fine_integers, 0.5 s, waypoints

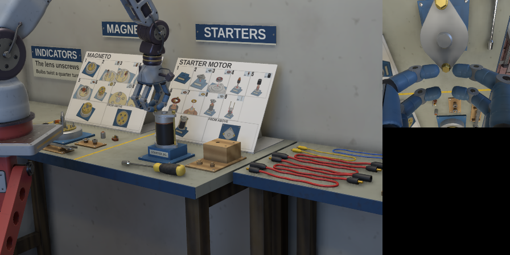R 658 -281 149, 6 9 -99, -85 53 0, 16, tips 19 -16 130, 18 16 131, -18 15 131, -18 -16 131. Base. Camera -1269 -725 573, 96 16 -24, 15 -99 -4
65795,-28144,14944,-14734,26664,750,1640,1865,-1610,13045,1842,1630,13086,-1842,1540,13058,-1842,-1561,13056,0,0,0

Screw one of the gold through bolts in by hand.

64247,-27949,14939,-24863,18078,1294,1645,1865,-1600,13045,1842,1677,13082,-1842,1567,12989,-1842,-1559,13086,-7,-7,2
